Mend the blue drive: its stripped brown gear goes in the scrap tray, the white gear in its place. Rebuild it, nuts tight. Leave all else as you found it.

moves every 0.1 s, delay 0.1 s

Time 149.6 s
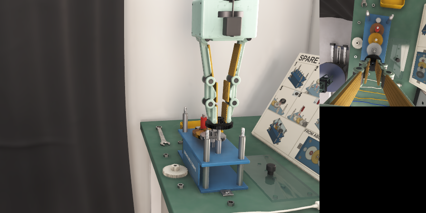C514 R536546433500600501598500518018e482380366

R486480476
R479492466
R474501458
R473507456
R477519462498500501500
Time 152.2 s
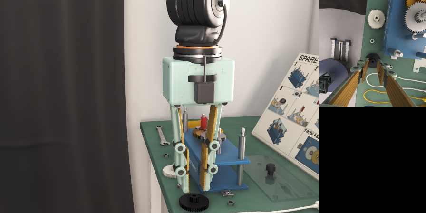C514 R521572407500600500598500518029e486382366

R500452501
R503452506
R505453513
R510459527
R515467538
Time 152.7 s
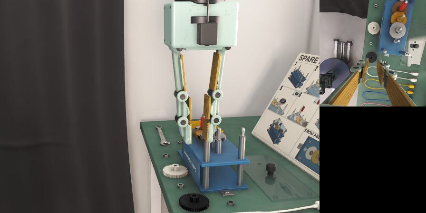C514 R522548413501600501598499518029e476370357

R519481548
R521493552
R521500552
R519503547
R514511536
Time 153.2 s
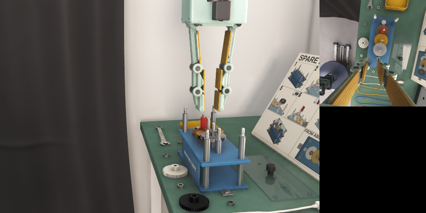C514 R532543437499600498598501518029e479380368

R510522525
R505534513
R502538505
R501533501
R500521500
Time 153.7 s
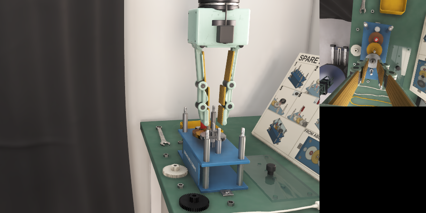C514 R534558444499600499598501518029e485391377

R500511500
R500507500
hold
hold
hold
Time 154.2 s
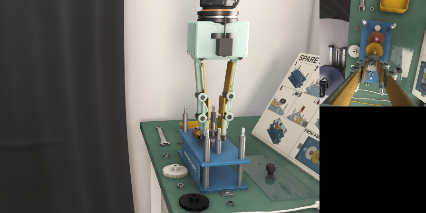C514 R534561444500600500598500518029e485392378

R500501500500500500471
hold
hold
hold
hold
hold
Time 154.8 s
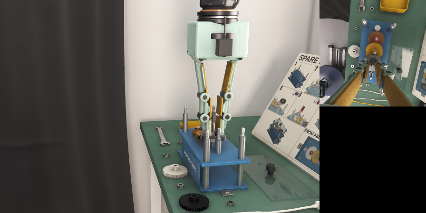C514 R534561444500600500598500518018e485392378

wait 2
R500493500
R500485500
R500476500
R500471500
R500468501
R502468502
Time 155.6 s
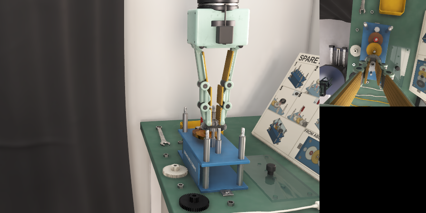C514 R534551444500600500598500518018e482386373

R508478508
R516493515
R527515527
R536530535
R541541541
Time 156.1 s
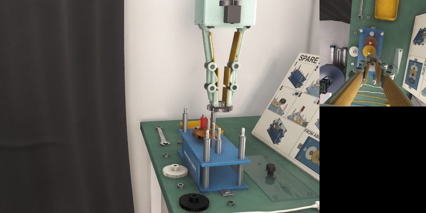C514 R542547452499600499598501518018e488395379

R542545541
R541546540
R540545538
R536543535
R533543533
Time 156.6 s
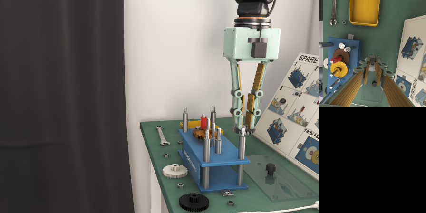C514 R563569472498600497598503518018e503429395

R524537525
R515526515
R507514507
R502506503503500498511
R500504500
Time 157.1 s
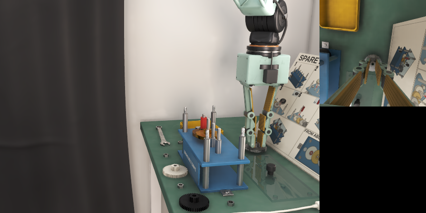C514 R571583481499600499598501518018e507445399

hold
hold
hold
hold
R500492501
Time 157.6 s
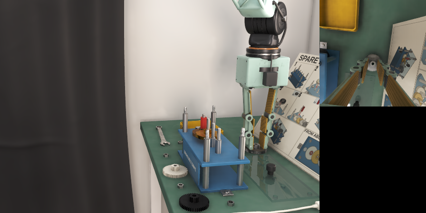C514 R571584481500600500598500518029e507444399

R499482500
R495467497
R488458492
R477452484
R467451477
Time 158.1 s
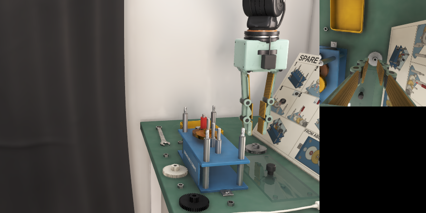C514 R567568478501600501598499518029e502428394

R459452472
R455454470498500501500
R453462468
R453471468
R457485470
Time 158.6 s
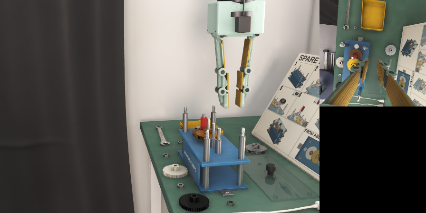C514 R545547462502600502598497518029e486395381

R463495475
R475510482
R485521490
R493532495
R498538499
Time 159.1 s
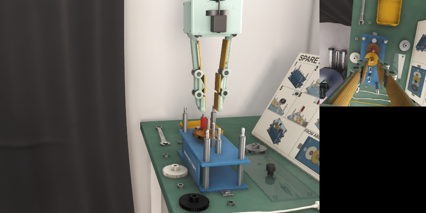C514 R533552454501600501598499518029e481391380

R500532500
R500522500
R500511500
R500506500500500500471
hold
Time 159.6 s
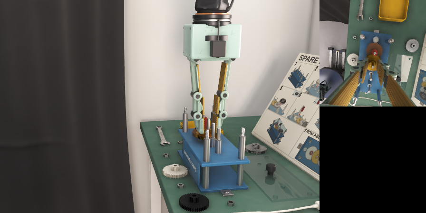C514 R533563454500600500598500518029e484397384

hold
hold
R500500500
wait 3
R500493500
R500486500
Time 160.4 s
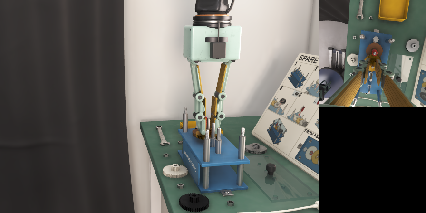C514 R533563454500600500598500518018e484397383

R500477500
R500472500
R500467500500500500500
R500464500
R502467504
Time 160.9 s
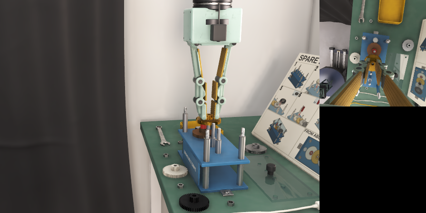C514 R533550454500600500598500518018e480389378

R505471509
R511483518
R516493526
R521500534
R524502539
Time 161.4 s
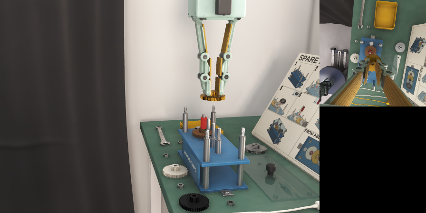C514 R537540462499600499598501518018e482394382

R526505541
R527511542
R526524541
R524537539
R520547532
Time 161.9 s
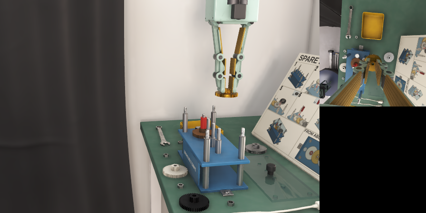C514 R550546483499600498598502518018e492419396

R515550524
R509550515
R504549508
R501546503
R500541500
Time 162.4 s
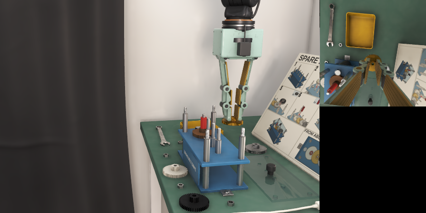C514 R556571492499600498598501518018e496439404

R500531499
R500520499
R500511500
R500506500501500500511
hold
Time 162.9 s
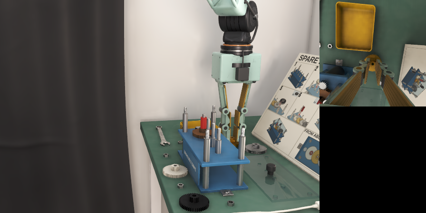C514 R556583492500600500598500518018e498444405

hold
R500501500
hold
hold
hold
